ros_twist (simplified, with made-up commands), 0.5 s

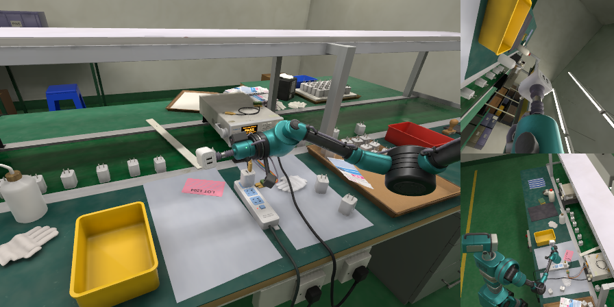R 538 -175 204, 68 73 -6, -51 53 67, 0. Camera 327 260 496, 32 -80 -50, -92 -39 3

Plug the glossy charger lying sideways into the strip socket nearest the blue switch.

twist: {linear: {x: -0.126, y: -0.037, z: 0.004}, angular: {x: 1.43, y: 0.53, z: -0.17}}
gripper: {position: 0.000}
